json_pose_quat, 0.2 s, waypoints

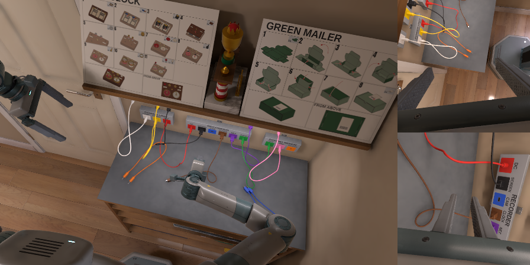R 643 -182 115, 76 2 -64, 64 -7 76, 30. L 504 271 489, 13 -41 -90, -96 -29 0, 128. Base. Camera 81 -250 1285, 52 8 -85, 21 -98 4
{"right": {"position": [0.643, -0.182, 0.115], "rotation": [0.280, 0.659, 0.623, 0.315], "gripper": 0.030}, "left": {"position": [0.504, 0.271, 0.489], "rotation": [0.131, 0.782, -0.583, 0.178], "gripper": 0.128}, "base": [0.000, 0.000, 0.000]}

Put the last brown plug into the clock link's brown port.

{"right": {"position": [0.620, -0.168, 0.113], "rotation": [0.192, 0.647, 0.672, 0.304]}}
